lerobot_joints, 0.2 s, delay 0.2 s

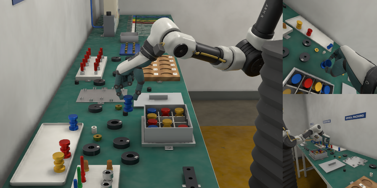R joints -2 21 114 1 -77 32, 428 -359 124, 3 -2 -100, 91 -42 3, 13, tips 15 27 124, 15 67 125, 7 44 63, -10 42 56, -22 42 51. Torso joints 434. Base. Camera 828 706 551, -36 -87 -35, -92 39 0
{"j1.pos": -2.3, "j2.pos": 20.8, "j3.pos": 114.4, "j4.pos": 0.9, "j5.pos": -77.3, "j6.pos": 32.3, "grip.pos": 14, "thumb_x.pos": 15.0, "thumb_y.pos": 27.4, "thumb_z.pos": 124.1, "index_x.pos": 14.7, "index_y.pos": 67.4, "index_z.pos": 125.0, "middle_x.pos": 6.6, "middle_y.pos": 44.4, "middle_z.pos": 62.7, "ring_x.pos": -9.6, "ring_y.pos": 41.5, "ring_z.pos": 56.3, "little_x.pos": -21.9, "little_y.pos": 41.5, "little_z.pos": 50.9, "t1.pos": 434.1, "forward.pos": 0.0, "left.pos": 0.0, "turn_left.pos": 0.0}

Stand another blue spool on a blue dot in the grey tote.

{"j1.pos": -15.1, "j2.pos": 12.7, "j3.pos": 129.1, "j4.pos": -16.0, "j5.pos": -87.2, "j6.pos": 46.2, "grip.pos": 0, "thumb_x.pos": 15.9, "thumb_y.pos": 38.1, "thumb_z.pos": 121.6, "index_x.pos": 16.2, "index_y.pos": 57.0, "index_z.pos": 122.6, "middle_x.pos": 6.6, "middle_y.pos": 44.5, "middle_z.pos": 62.6, "ring_x.pos": -10.6, "ring_y.pos": 43.4, "ring_z.pos": 55.4, "little_x.pos": -21.4, "little_y.pos": 40.8, "little_z.pos": 51.4, "t1.pos": 434.1, "forward.pos": -0.1, "left.pos": -0.1, "turn_left.pos": 0.0}
